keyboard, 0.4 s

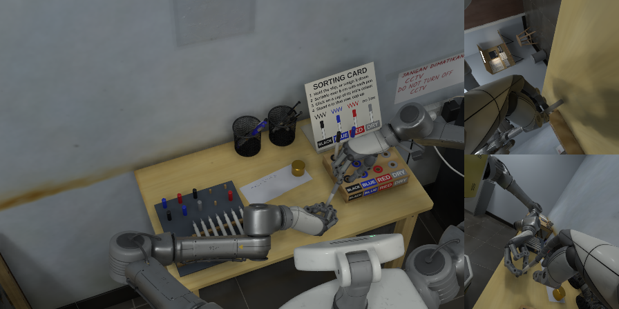R 261 1451 1101, -33 93 -15, -92 -35 -16, 19, tips 16 34 134, 26 72 137, 6 67 135, -11 44 71. L 206 1550 1069, 51 32 80, -80 -18 58, 4, tips 17 -41 133, 26 -61 135, 7 -61 135, -11 -40 65. Base. Camera 1602, -3 77 63, 100 3 0

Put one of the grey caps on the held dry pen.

R> a7 r10 s7 z2 index -1 -10 -2 L> x4
